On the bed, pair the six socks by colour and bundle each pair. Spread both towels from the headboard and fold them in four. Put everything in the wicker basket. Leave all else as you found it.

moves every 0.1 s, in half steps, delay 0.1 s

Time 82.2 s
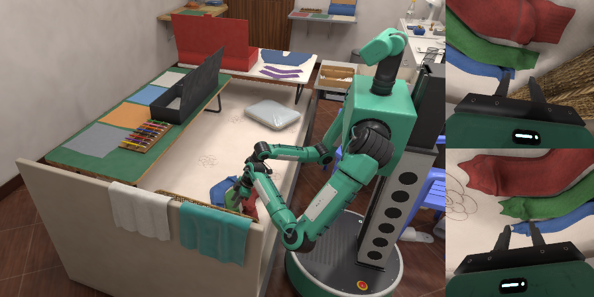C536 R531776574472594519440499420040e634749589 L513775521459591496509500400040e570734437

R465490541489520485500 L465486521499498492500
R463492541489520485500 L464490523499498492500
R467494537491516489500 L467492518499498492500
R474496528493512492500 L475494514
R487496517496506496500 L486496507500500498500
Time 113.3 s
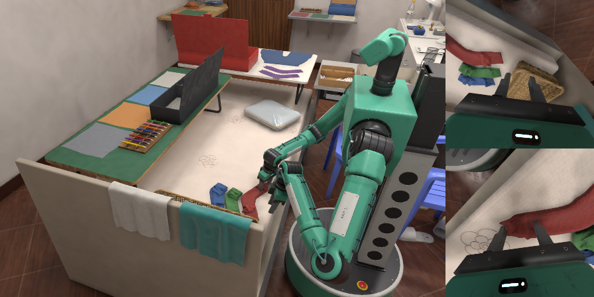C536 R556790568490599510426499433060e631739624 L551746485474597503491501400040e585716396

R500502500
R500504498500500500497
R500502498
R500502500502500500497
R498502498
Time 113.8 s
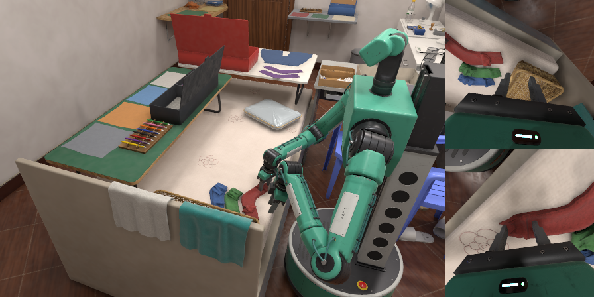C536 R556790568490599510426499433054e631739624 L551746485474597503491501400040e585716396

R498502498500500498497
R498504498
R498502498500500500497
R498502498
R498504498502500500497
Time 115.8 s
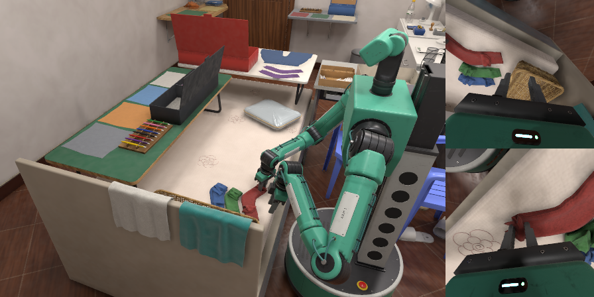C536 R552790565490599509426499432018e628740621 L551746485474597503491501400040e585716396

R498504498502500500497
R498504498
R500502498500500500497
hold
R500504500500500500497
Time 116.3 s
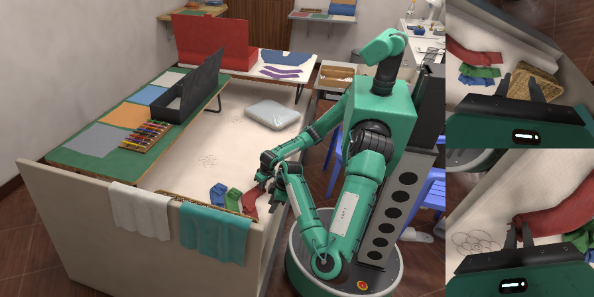C536 R552790564490599510426500432012e627740620 L551746485474597503491501400040e585716396

hold
R502504500500500500497
hold
R502504502500500500497
hold
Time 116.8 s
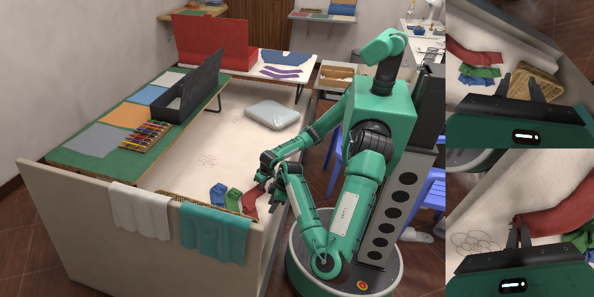C536 R551790564490599510426499432005e626740620 L551746485474597503491501400040e585716396

hold
R504504502500500500504
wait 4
R502494500504500498500
R500484498506498498500
R496472494508496497500
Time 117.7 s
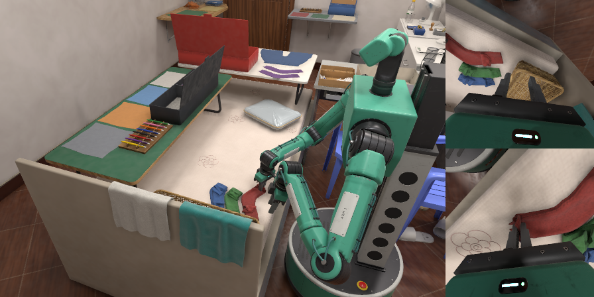C536 R551790564490599510426500432005e626740620 L551746485474597503491501400040e585716396

R491464491510494497500
R489464485510492497500
R487470481510492497500
R482476477510490497500
R478480472510490497500
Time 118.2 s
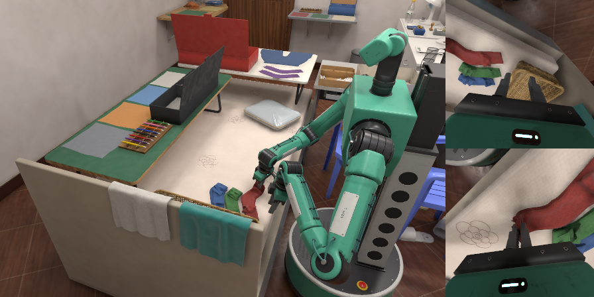C536 R549782561492598518430507429005e619738616 L551746485474597503491501400040e585716396

R474484470510490497500
R476492468510490497500
R474500468512488497500
R478508470512488497500e459482463
R478514474514488499500
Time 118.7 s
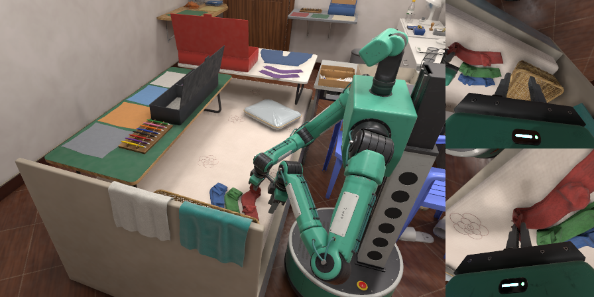C536 R542780553493596526438516423005e609734607 L551746485474597503491501400040e585716396

R482520479512488499500
R489520485510492499500
R495518490508494499500
R500512496
R500504500
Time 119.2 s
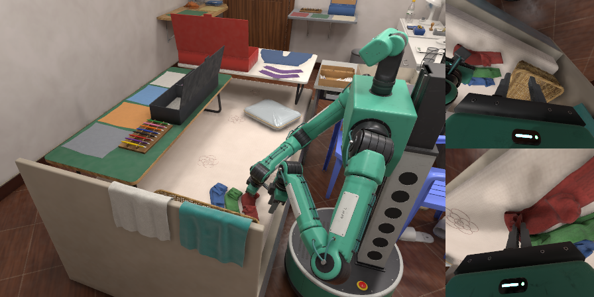C536 R538784548492593535444525421005e603732599 L551746485474597503491501400040e585716396

hold
hold
R495496492500500500530
R491494487
R489492483
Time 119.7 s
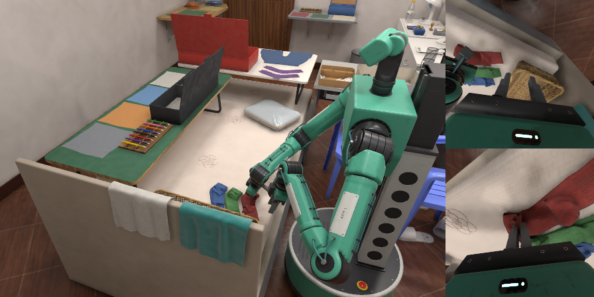C536 R538785547492593536445526420005e602732598 L551746485474597503491501400040e585716396

R489492485
R489490485
R491490485
R495494490
hold
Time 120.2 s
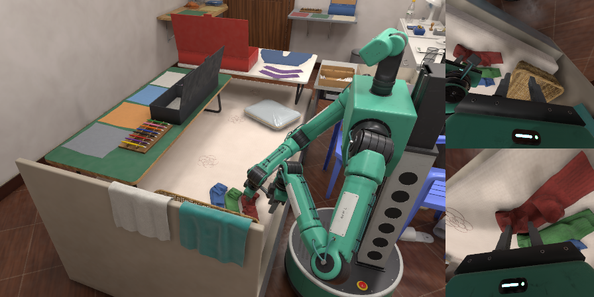C536 R534783542492593536445526420035e600730593 L551746485474597503491501400040e585716396

hold
hold
hold
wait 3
R500478498 L502498502498500500505
R498456496 L500498502
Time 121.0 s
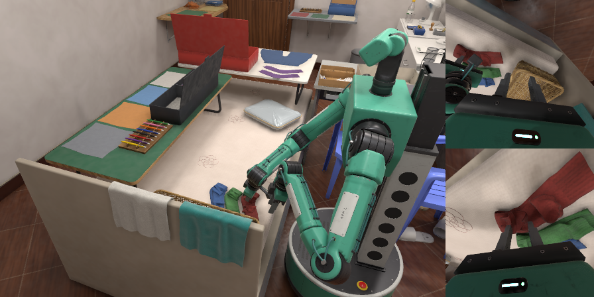C536 R534783542492593536445526420035e599730593 L551746485474597503491501400040e585716396

R496440496498498500500 L498498504
R500438502496496500500e487486519 L494498506500498502500
R510444521490492503500e499492544 L491498511
R519454543486488503500e517500567 L489498515500496502500
R529466566486486503500e534506586 L485498517500494502500
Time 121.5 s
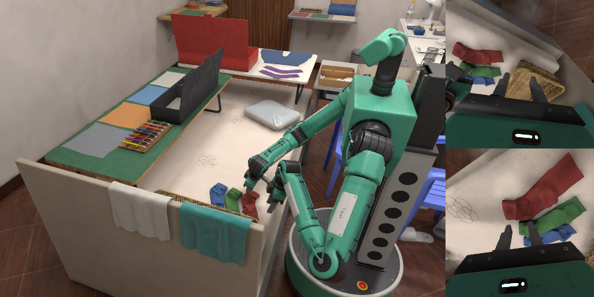C536 R535769544489595531448521417035e597728597 L549746487474596502492500400045e583717398

R536470580486486503500e545504597 L479500520500494504500
R541474593486488503500e556502606 L474500522498496504500
R543476599486488501500e564496608 L472500526498496502500
R543478601486488501500e570492605 L470500528500496502500
R541478593486488503500e573486599 L468500528500496502500
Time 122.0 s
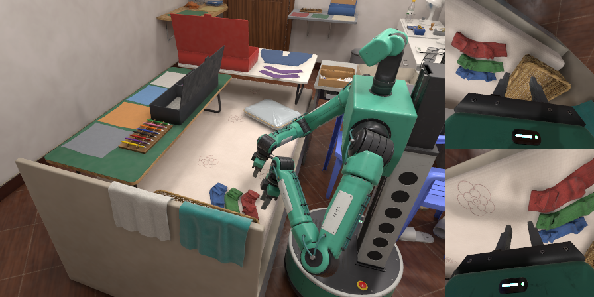C536 R544762566484597517459509409035e610728623 L543747492472596500497499400045e579722406

R538480583488488503500 L466502531500494502500
R533482572490488501500 L464504535500494502500
R529484562494488498500 L459508543500494504500
R526484556498488498500 L451514550500494504500
R528486552500488498500 L444520558500494504500
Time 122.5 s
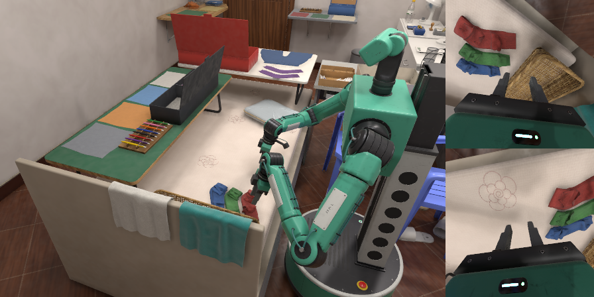C536 R552757586481598506469500405035e627724644 L533749502470595499502499400045e574726417

R528486550500488498500 L441526564500492504500e467512569
R528486548500488498500 L437530567500492504500
R523486544500488498500 L435534565500494504500
R521488541498488498500 L436538559500494504500
R519488537498490498500 L438542551500494504500
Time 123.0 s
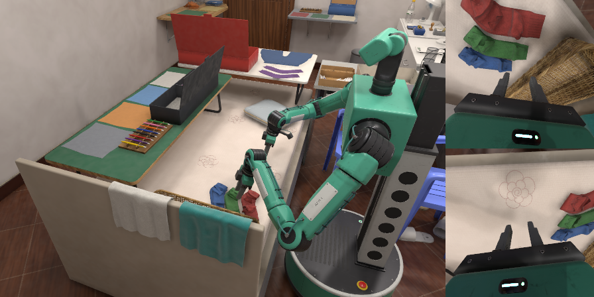C536 R558754597482598504479500402035e636718655 L518756516468595497508499400045e566729435

R516490533500490498500 L443546538502494504500
R514492529500490498500 L446550528
R512492525500492500500 L449558520
R510492521500494500500 L455566513500500502500
R507494514500494500500 L464560507e497502516
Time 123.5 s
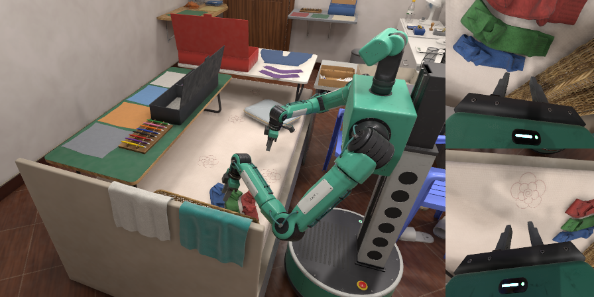C536 R562752607483598501488499401035e643712662 L501771526466594495512499401045e563731447

R505494510 L476546502e497500508
L488524499
hold
L500498498
hold
hold
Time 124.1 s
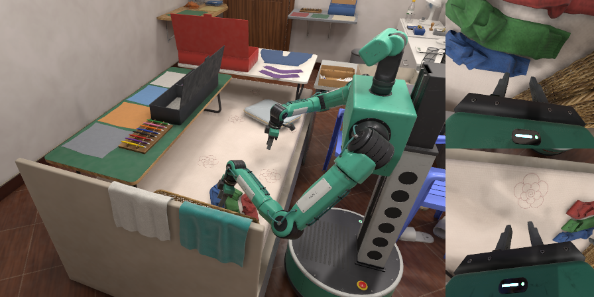C536 R563751608483599501490499400035e645711664 L497779527466594495512499401045e562731449

hold
hold
R502498498
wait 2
L500508500
L500518502
L500532504
L498538506
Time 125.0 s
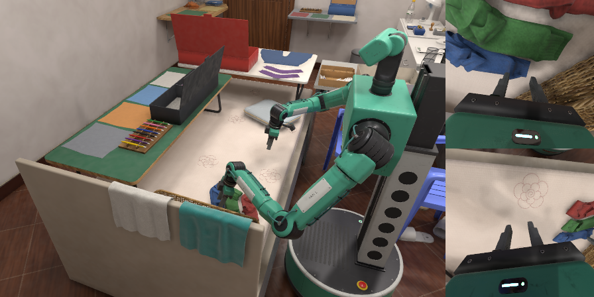C536 R563751608483599501490499400035e645711664 L497782527466594495512499401045e562731450

L500534504502500500500
L500524502
L502512500
hold
hold
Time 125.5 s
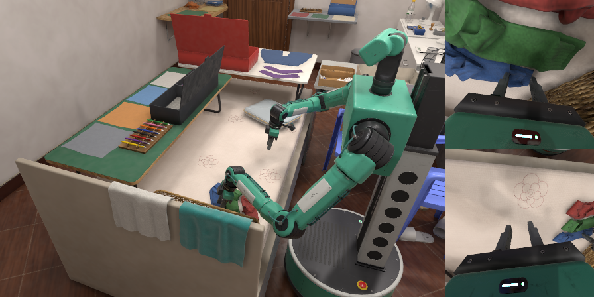C536 R563751608483599501490499400035e645711664 L496789528466594496512500401045e564733452

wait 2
L500500500
L500502500
hold
L500502498
hold
L502502498
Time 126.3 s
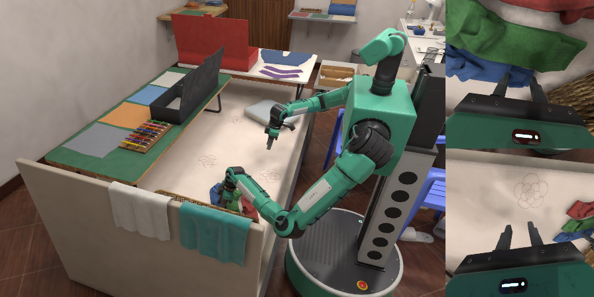C536 R563751608483599501490499400035e645711664 L496789528466594496512500401045e564733452

L502502500
L502504500
hold
hold
L500502498
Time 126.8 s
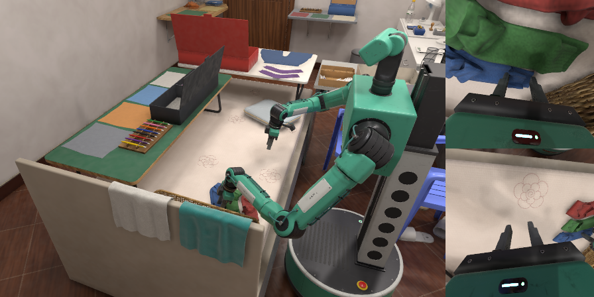C536 R563751608483599501490499400035e645711664 L496790528466594496512500401045e565733452

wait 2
L502502498500500500497
L502502500
L500502500498500500497
L500500502
L500500502500500500497
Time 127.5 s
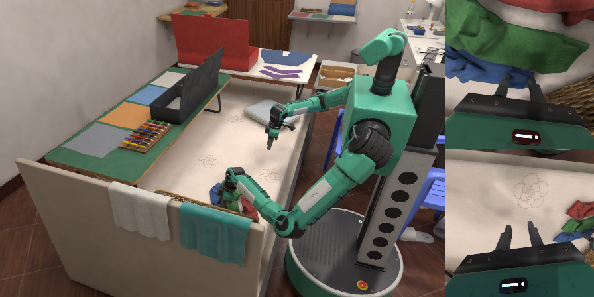C536 R563751608483599501490499400035e645711664 L496790529466594497512501401040e565733452

L500502502
L500502502500500500497
L500500502
L500500502498500500497
L500502502
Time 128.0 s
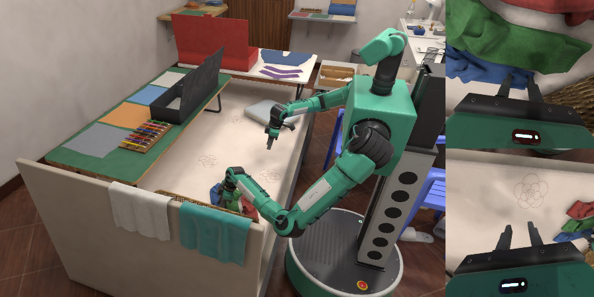C536 R563751608483599501490499400035e645711663 L496790530466594497512501401034e564733453

L500502502500500500497
L500502502
L500504502500500500497
L500504504
L500504502500500500497
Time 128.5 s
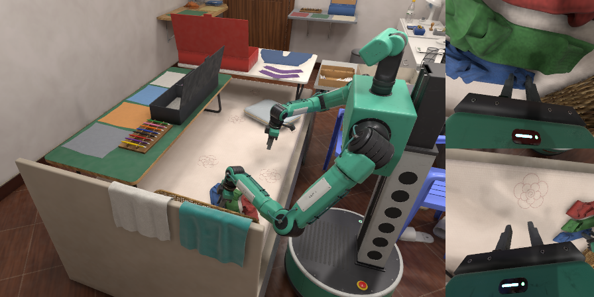C536 R563751608483599501490499400035e645711663 L496790531466594496512500401025e564733454

L500504502
L500502502500500500497
L500504504
L500504504500500500497
hold
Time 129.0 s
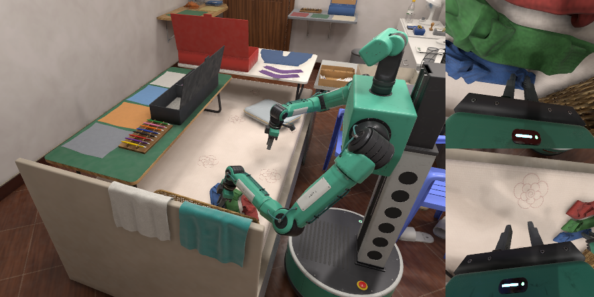C536 R563751608483599501490499400035e645711663 L496790532466594496512500401018e564733455

L500502504500500500497
hold
L500504504500500500497
hold
L502504500500500500497
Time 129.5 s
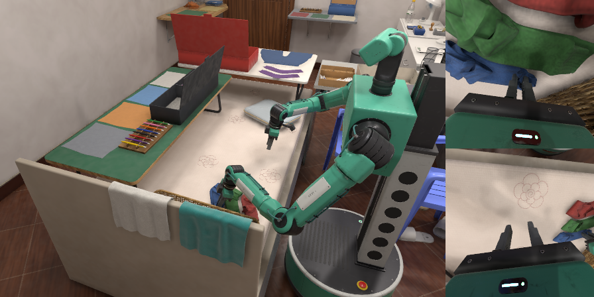C536 R563751608483599501490499400035e645711663 L496790533466594496512500401010e564733456

hold
hold
L502504498500500500497
hold
hold
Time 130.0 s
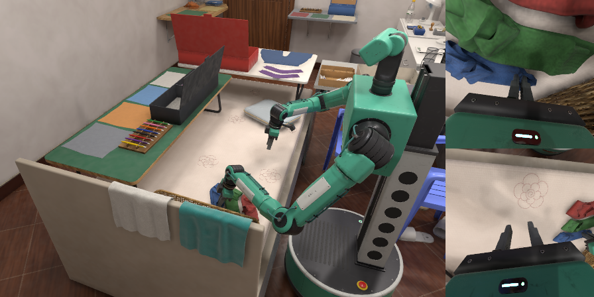C536 R563751608483599501490499400035e645711663 L496790533465594496512500401005e564733456

L502494502498500498500
L500484504496500498497
L501470510496500498504
L501462514494500498500
L499460518494500498500
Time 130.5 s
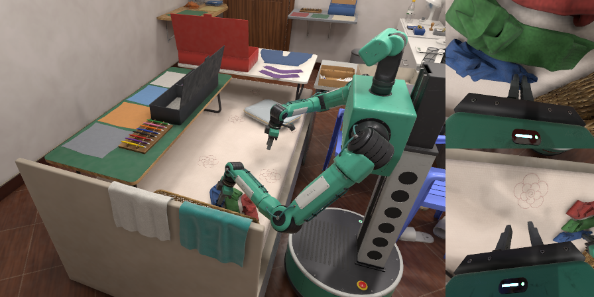C536 R563751608483599501490499400035e645711664 L496786534467594494512498401005e563733458

L499464520492502499500
L500468526490502501500
L500470532490502501500
L501474538490504499500
L501478538490504499500
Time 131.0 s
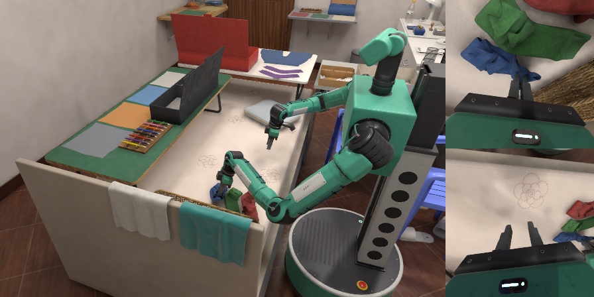C536 R563751608483599501490499400035e645711664 L495779540467594488511491401005e559730466

L503486540490504501500
L505494540490504501500
L505500540488502501500
L505504542488502501500
L505508542488504501500
